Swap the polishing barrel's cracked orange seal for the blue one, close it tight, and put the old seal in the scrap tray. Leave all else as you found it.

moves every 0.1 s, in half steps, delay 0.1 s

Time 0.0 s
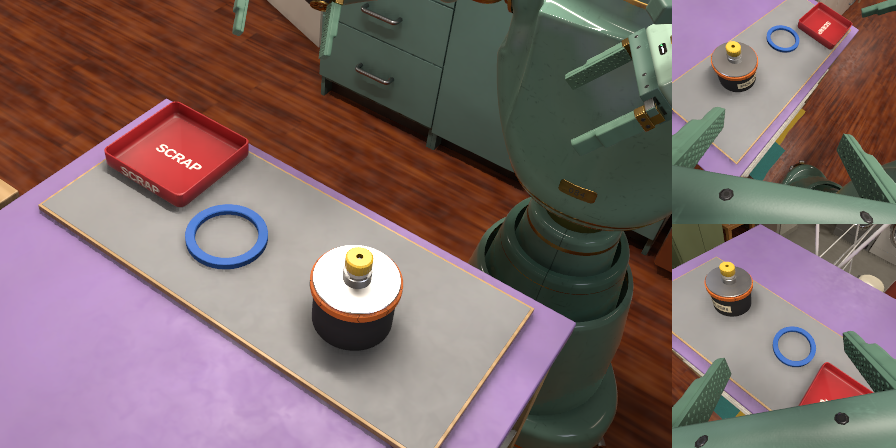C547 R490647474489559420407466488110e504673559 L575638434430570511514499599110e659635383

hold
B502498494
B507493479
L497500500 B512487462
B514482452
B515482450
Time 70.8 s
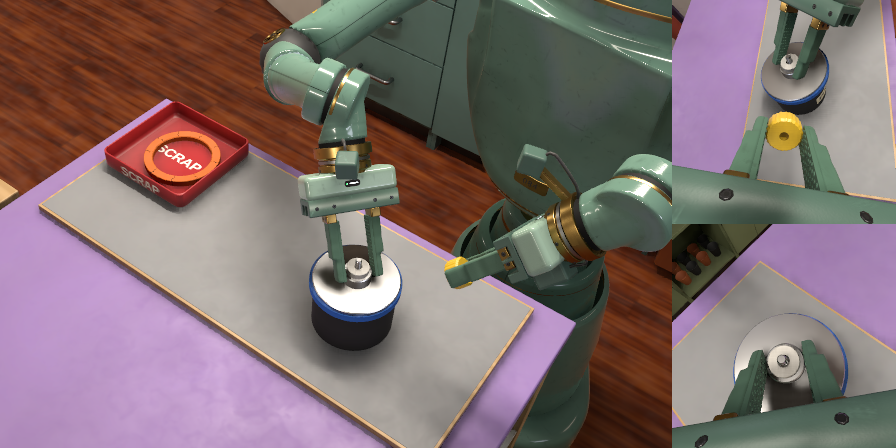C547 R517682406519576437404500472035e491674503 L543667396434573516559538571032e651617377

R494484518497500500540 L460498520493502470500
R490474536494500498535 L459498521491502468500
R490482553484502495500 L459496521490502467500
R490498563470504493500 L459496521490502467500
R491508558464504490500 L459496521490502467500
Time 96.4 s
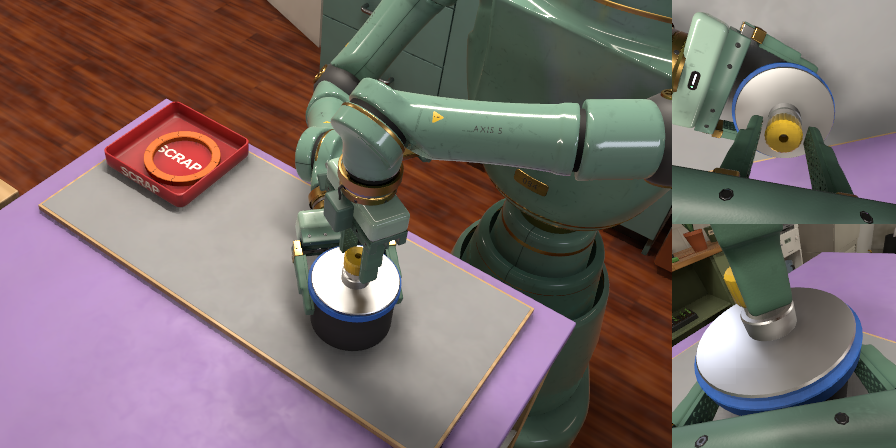C547 R516696405519531407402500480103e512703525 L516680409500600500554500416041e589618402

L500498500501394498500e499500502
L500498500500392500500
L502500501500400500483e504498498
L502498501500438500500
L502500501500484500500
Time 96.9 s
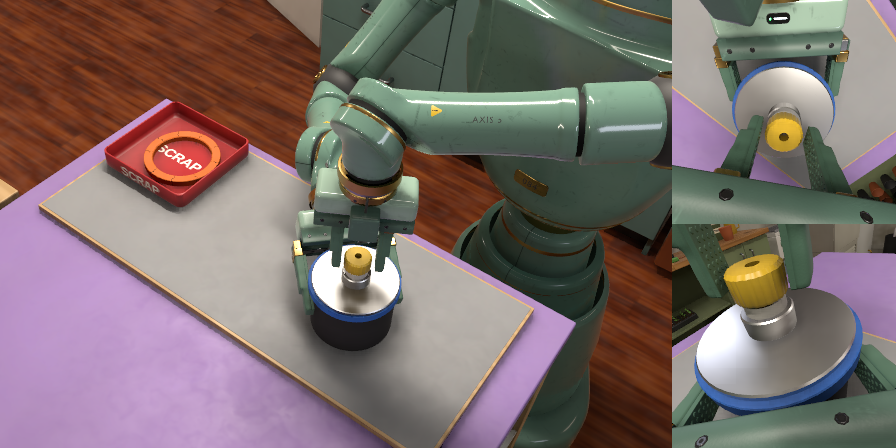C547 R516696405519531407402500480103e512703525 L516679409500600500600500501033e588615403

L502500501500540500500
L502500501500586500500
L502500501499606502500
L503500500499610502500
L501500498500608500500
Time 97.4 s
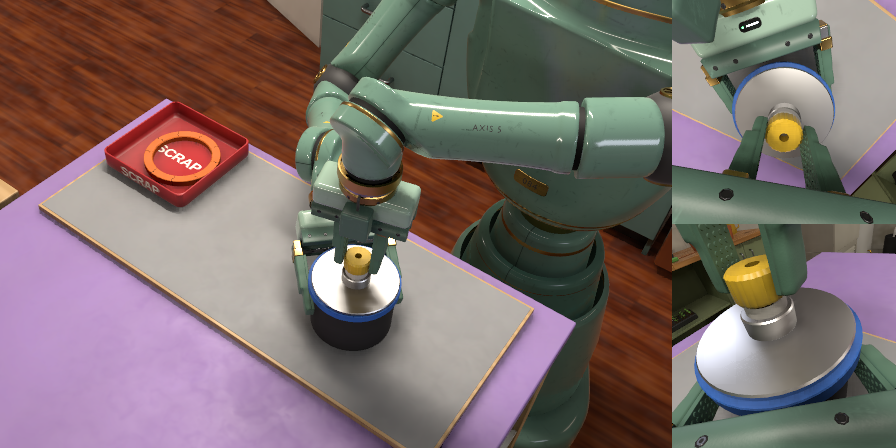C547 R516696405519531407402500480103e512703525 L516679409500600500591500458033e589619401

L501500498500608500500
L503500500499608502500
L503500500500608503500
L501502498500608500500
L501502498500608500500
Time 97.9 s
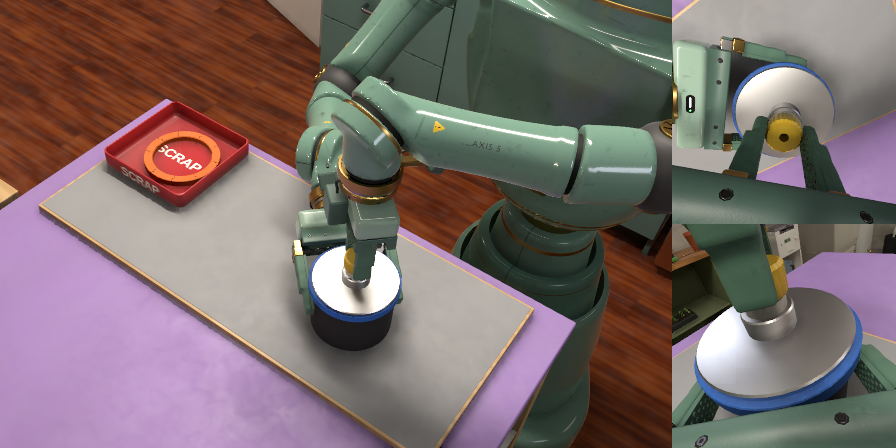C547 R516696405519531407402500480103e512703525 L516679409500600500509500400033e589628399

L502502497499608502500
L502502497499608502500
L502502497499606502500
L502502497499606502500
L502502497497608500500
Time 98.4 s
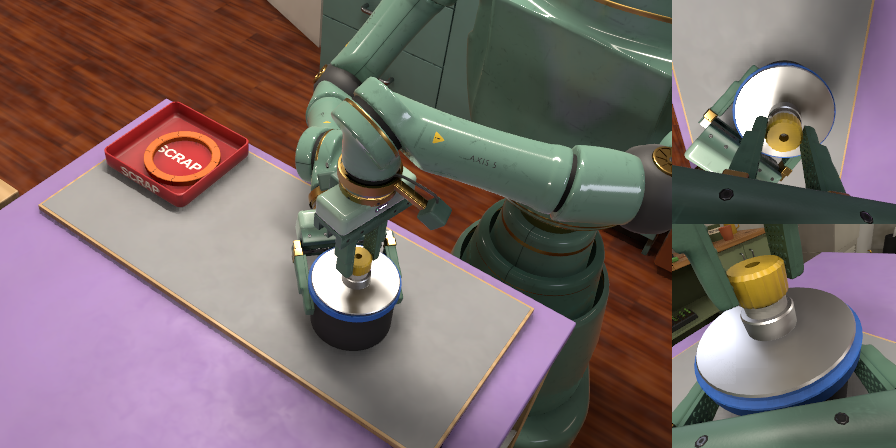C547 R516696405519531407402500480103e512703525 L516679409500600501419500441033e588635399

L502502497497608500500
L502502497499608502500
L504502495499608502500
L502504497499608502500
L502504497499608502500
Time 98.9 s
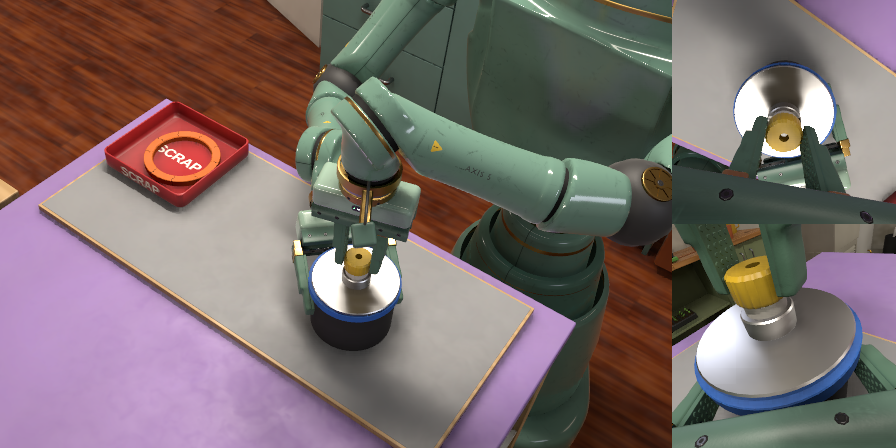C547 R516696405519531407402500480103e512703525 L516679409501600501409500541033e586642401

L502504497499608502500
L502504497499608502500e499520504
L502504497499606502500e500510500
L502504497500606500500e503506500
L502504497500608500500e504502498
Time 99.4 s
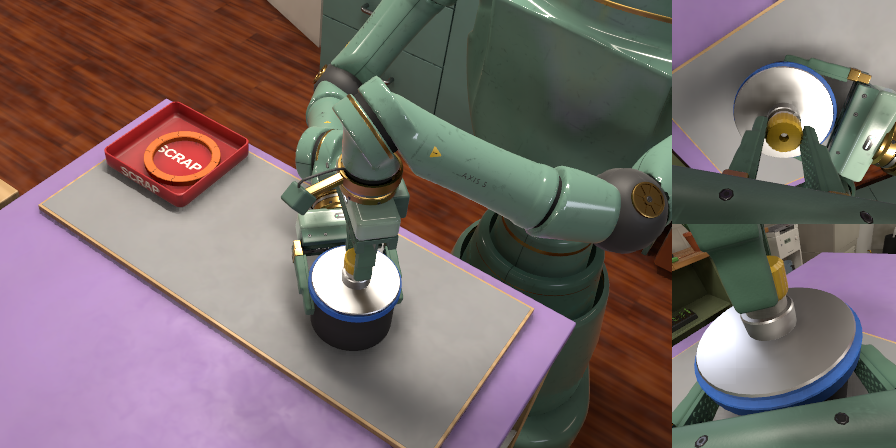C547 R516696405519531407402500480103e512703525 L516679409500600500488500599033e585646403

L502504497500608500500
L502504497500608500500
L502504497500600500500
L504504495500562500500
hold
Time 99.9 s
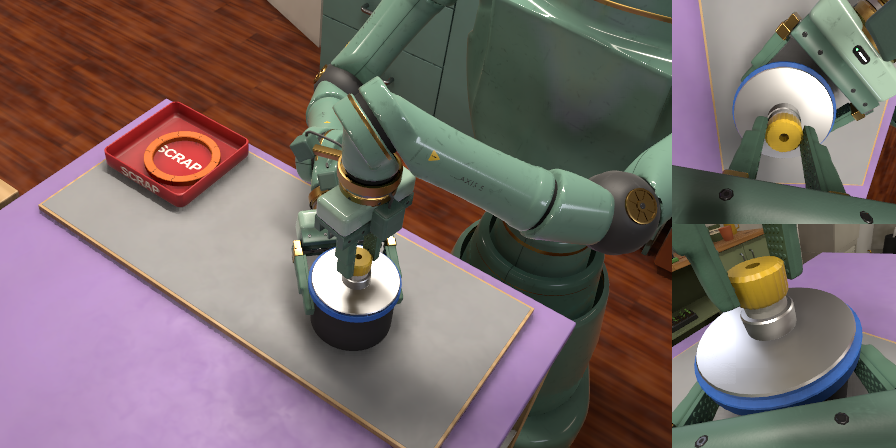C547 R516696405519530407402500480103e512703525 L516679409500600500578500562033e584649405

hold
L502504497
L500500500500500500500
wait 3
L500500500500500500500
hold
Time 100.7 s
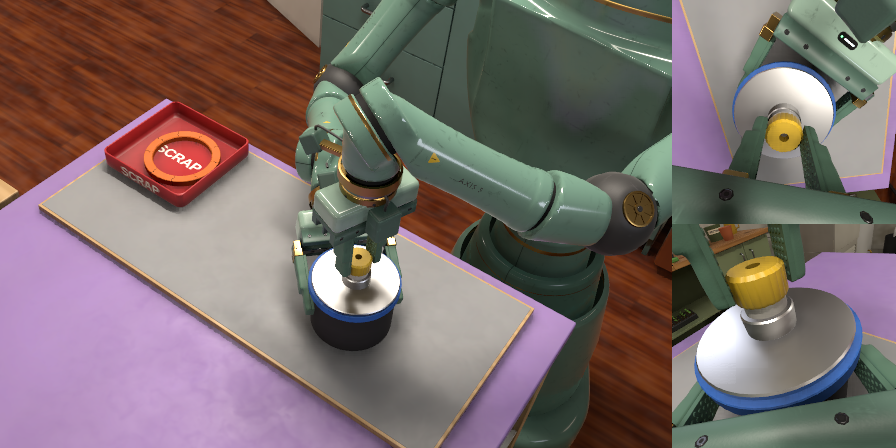C547 R516696405519531407402500480103e512703525 L516679409500600500584500554033e584650405

hold
hold
L502500501500500500514
L503502500500496500509
L502504497500486500500
L502502497500450500500
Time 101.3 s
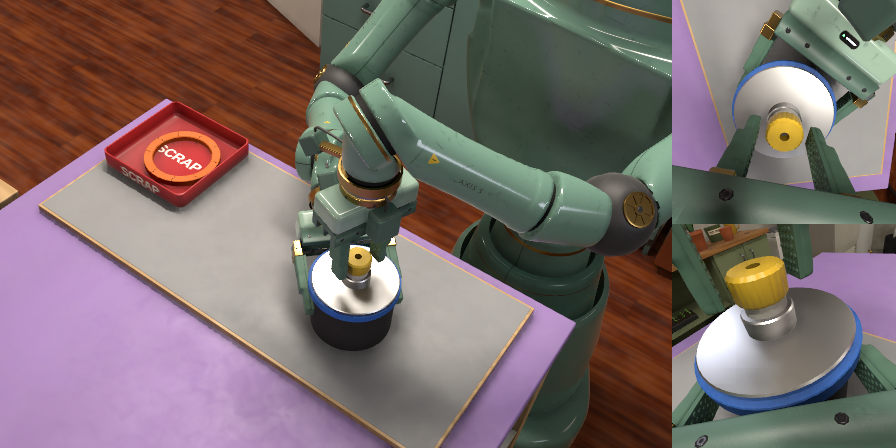C547 R516696405519530407402500480103e512703525 L516680409500600500583500556042e584650405

L502498501500412500500
L502496501500396500500
L502498501500394500500
L500498500500394500500
L499498502501394498500
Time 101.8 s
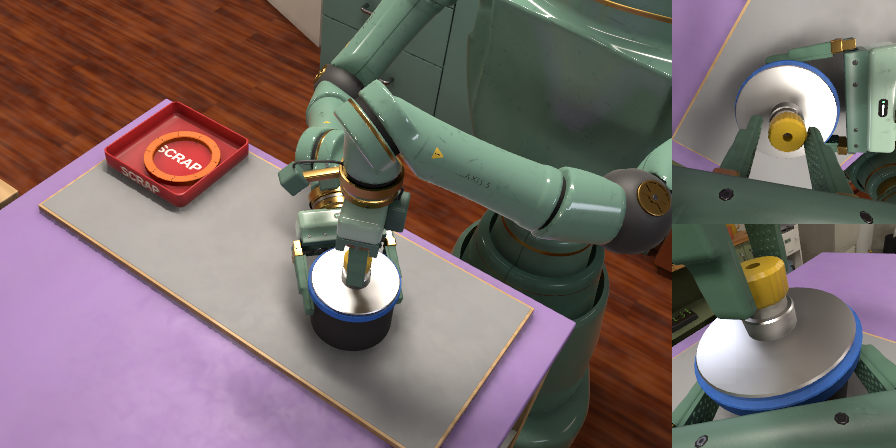C547 R516696405519530407402500480103e512703525 L516680409500600500511500599042e586645402

L500498503501394498500
L502498501500394500500
L502498501500394500500
L500498500500394500500
L499498502500394500500
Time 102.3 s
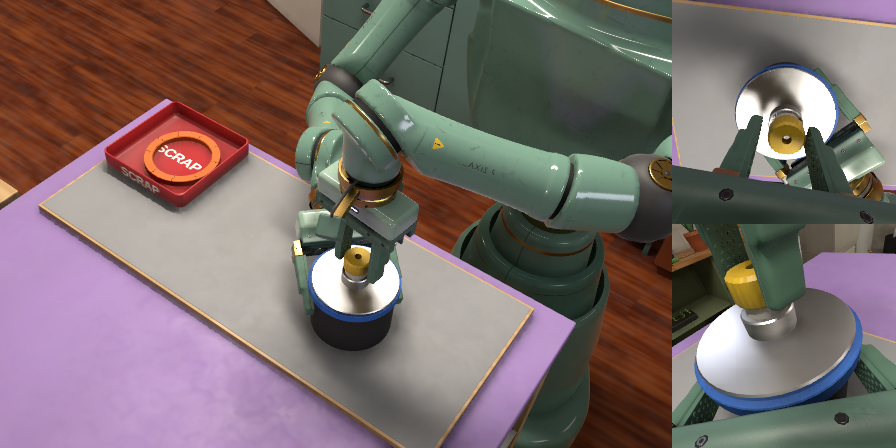C547 R516696405519530407402500480103e512703525 L516680409500600500420500560042e587638400

L502498501500394500500
L502498501503394500500
L502498501503394500500
L500498500500394500500
L500498503500394500500
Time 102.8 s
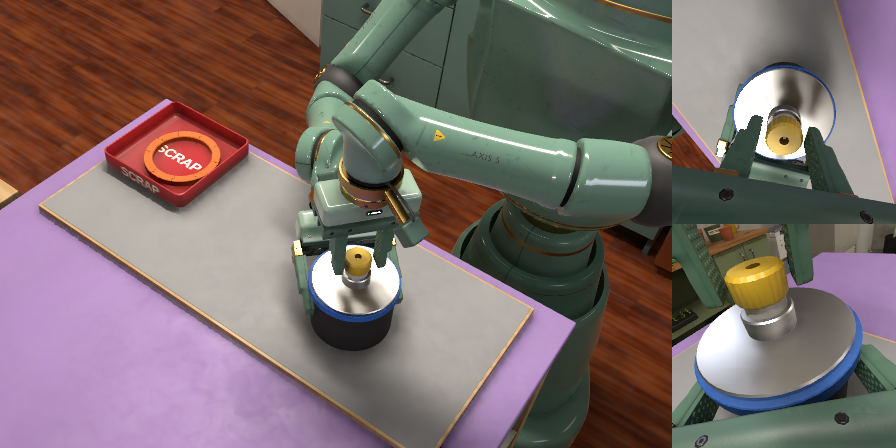C547 R516696405519531407402500480103e512703525 L516680409500600500407500462042e588631399

L500498503501394498500
L500498500501394498500
L502498501501394498500
L502498501501392498500
L500498503500392500500
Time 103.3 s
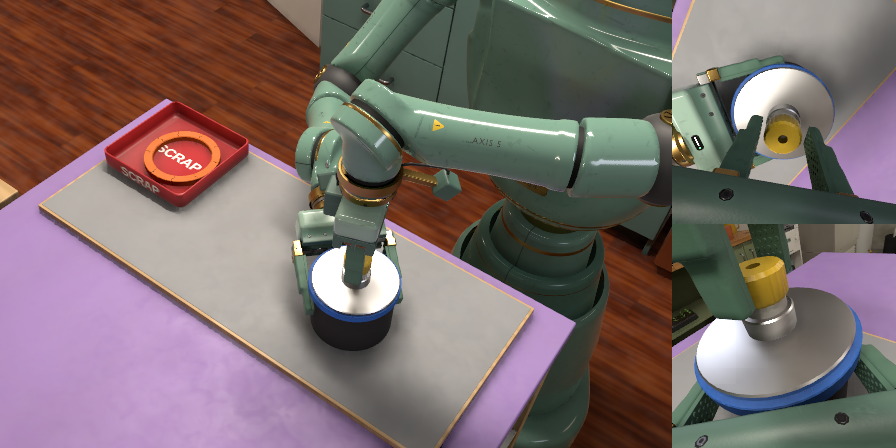C547 R516696405519531407402500480103e512703525 L516680409500600500485500401042e589624400

L502498501500394500500
L502498501501394498500e501470511
L499498502503394500500
L499498502500394500500
L502498501501394498500e501488506
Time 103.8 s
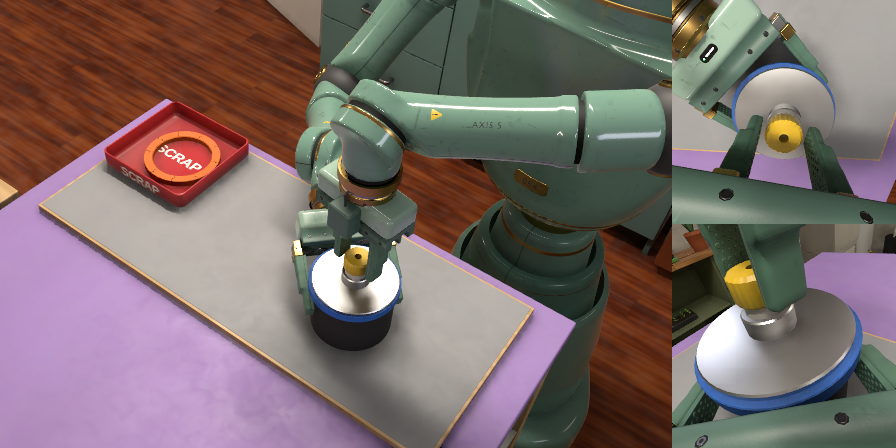C547 R516696405519531407402500480103e512703525 L516680409500600500578500437042e588617402

L502500501501394498500e500502500
L500500500500402500460e501508496
L500498500500438500460
L502498501500476500490
L502498501500494500490
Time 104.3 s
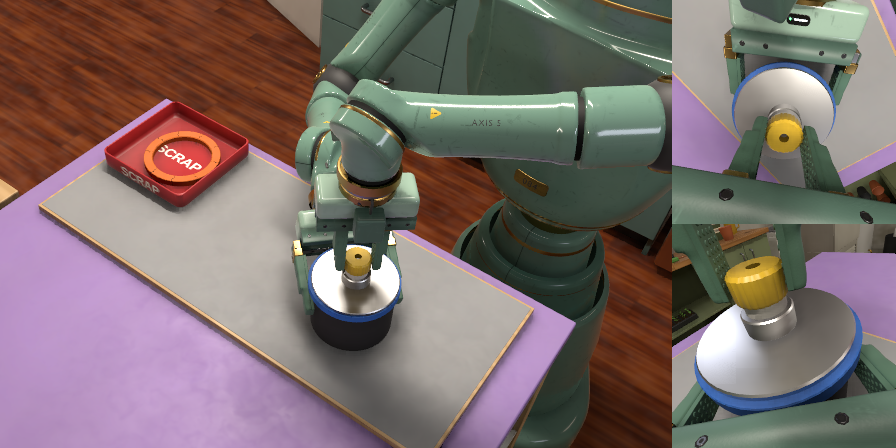C547 R516696405519531407402500480103e512703525 L516680409500600500599500511033e588616403

L502498501500498500490
L502498501500500500500
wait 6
L503496502
hold
hold
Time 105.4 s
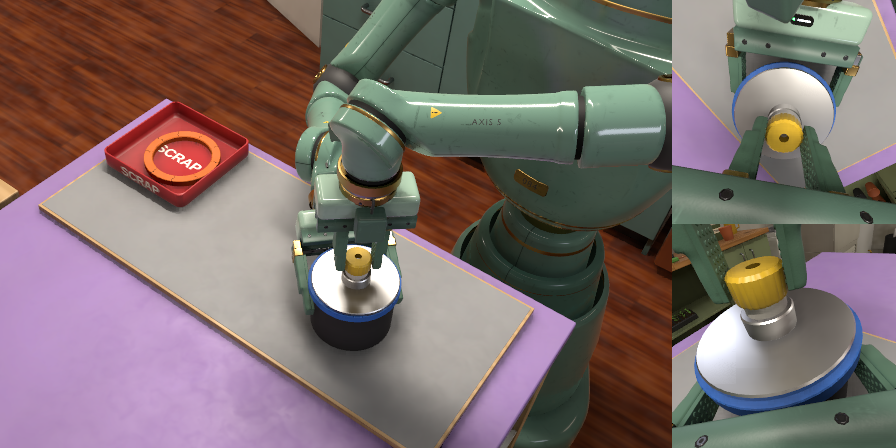C547 R516696405519531407402500480103e512703525 L516680409500600500599500513033e588615403

L502498501500546500500
L502498501500592500500
L503498500500608500500
L503498500499608502500
L503498500499608502500
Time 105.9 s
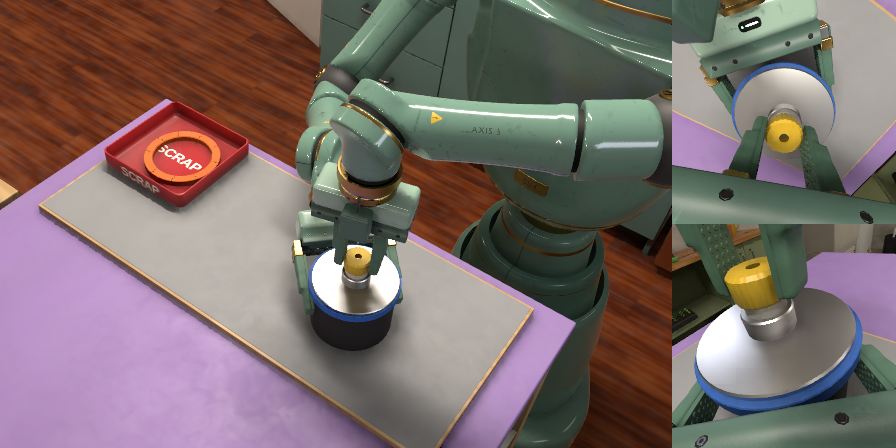C547 R516696405519531407402500480103e512703525 L516680409500600500591500458033e589620401

L503498500499608502500
L503498500500608500500
L503498500500608500500
L503498500499608502500
L503498500499608502500
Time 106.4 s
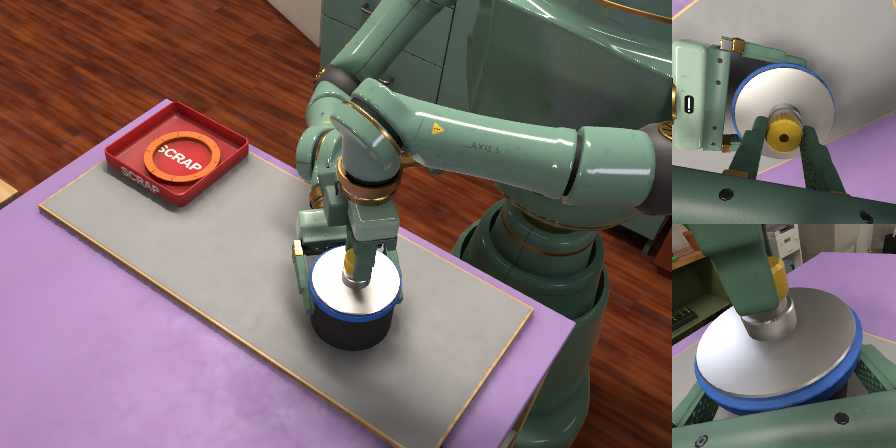C547 R516696405519531407402499480103e512703525 L516680409500600500510500401033e588628399

L504498498500608500500
L504498498500608500500
L504500498500608500500
L504500498500608500500
L504500498499608502500
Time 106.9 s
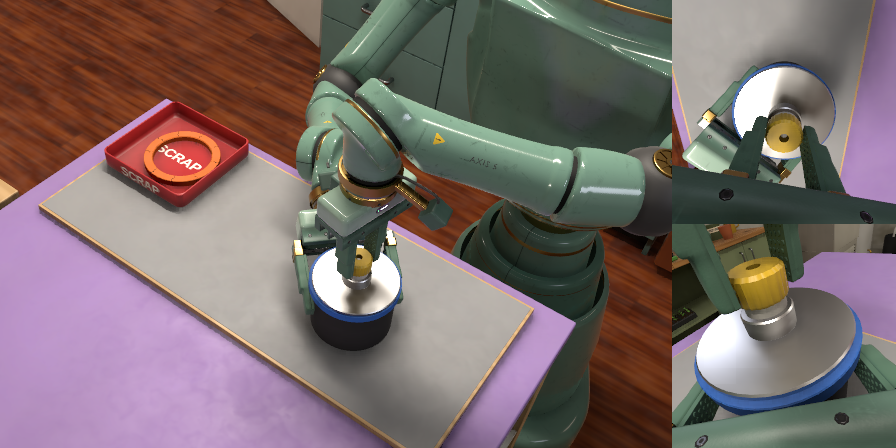C547 R516696405519531407402499480103e512703525 L516680409500600500419500441033e588635399

L504500498499610502500
L504500498500610500500
L502500497498604499500
L503500500497578500500
L504500501498552499500
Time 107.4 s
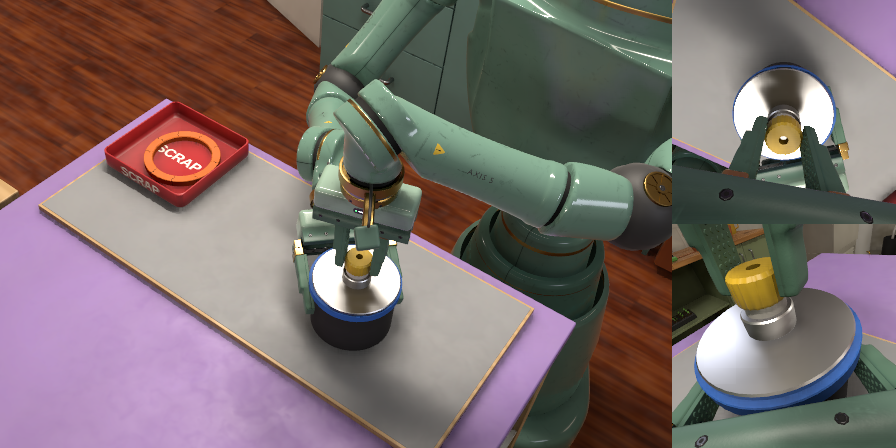C547 R516696405519531407402499480103e513703525 L516680409500600500407500538033e587642401

R502498501500500500500 L502498501500478500500
hold
hold
L502498501
hold
L502498501502504501500
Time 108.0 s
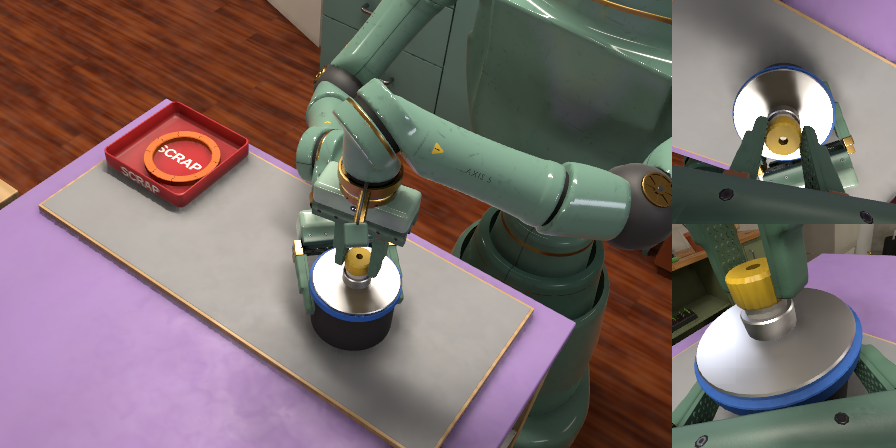C547 R516696405519530407402499480103e512703525 L516680409500600500408500540032e587642401

L502498501500518500500
L502498501500528500500
L501498498500532500500
L503498500500534500500
L503498500500534500500
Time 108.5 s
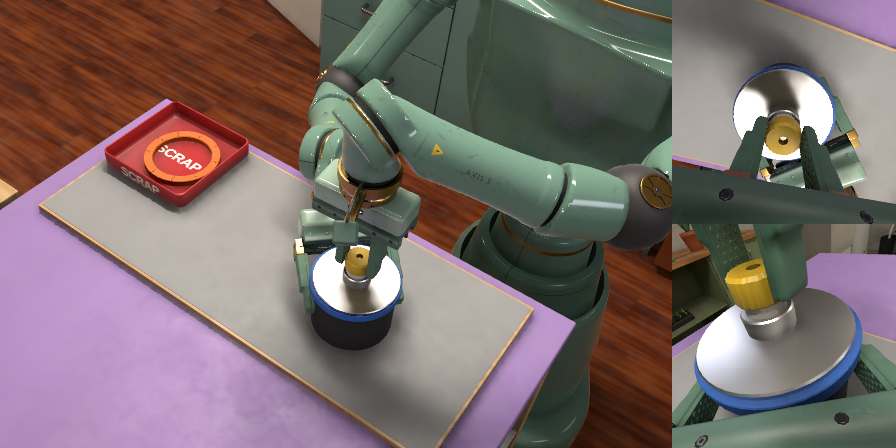C547 R516696405517531406402499482103e513703525 L516680409500600500416500554032e586643401

L503498500500528500500
hold
hold
L502498501500500500500
hold
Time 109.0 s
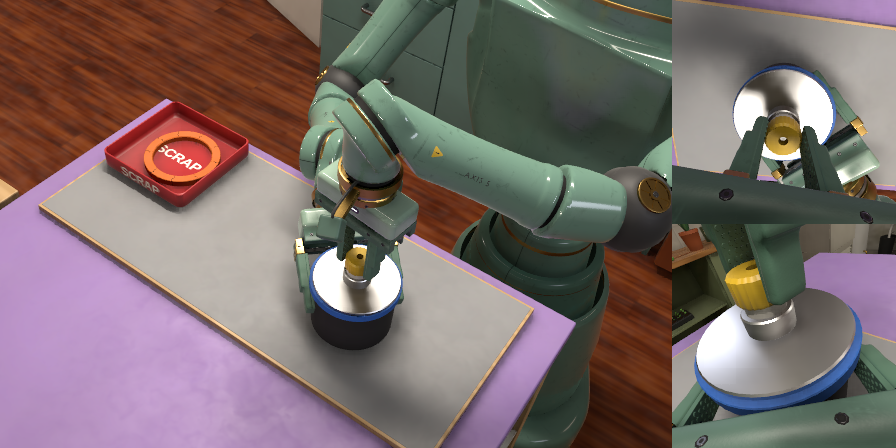C547 R516696405517531406402499482103e513703525 L516680409500600501426499567032e586644402

hold
hold
L502498501500500500500
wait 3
R500498500500500500514 L502498501500500500523
hold
